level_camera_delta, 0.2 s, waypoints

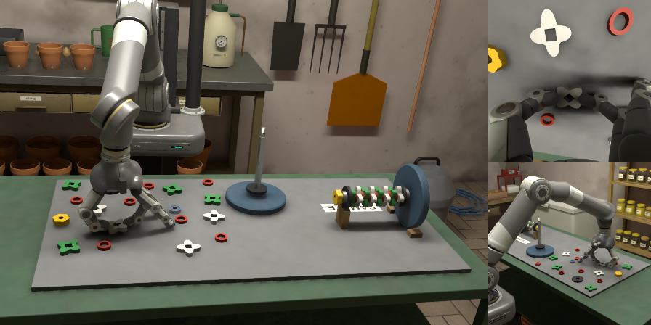R -231 694 1107, 1 100 0, 90 -1 43, 30, tips 0 -29 158, 30 117 164, 0 24 159, -30 117 163. Base. Camera 713, 4 41 91, 100 -9 0

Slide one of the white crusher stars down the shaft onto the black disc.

R506479505500499501485t500504499i500493505m500496498r500492506 B500500500
